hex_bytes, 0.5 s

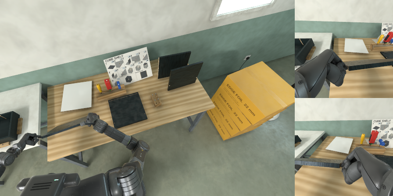R -454 1044 423, -63 77 -8, -18 -4 98, 0, tips 21 44 81, 17 50 125, 6 44 74, -10 41 66, -22 39 60. L -751 1044 311, 54 78 33, 50 3 -87, 0, tips 21 -44 80, 17 -47 124, 6 -44 75, -10 -40 66, -22 -38 60. Base. Camera 2033, -1 86 51, 100 2 0

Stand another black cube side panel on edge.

926B3176B800800800FFF8008008008037F37FA80080080080080080080080080092B4D8770800800800FFF8008008008007F4800800800800800800800800800800800800800
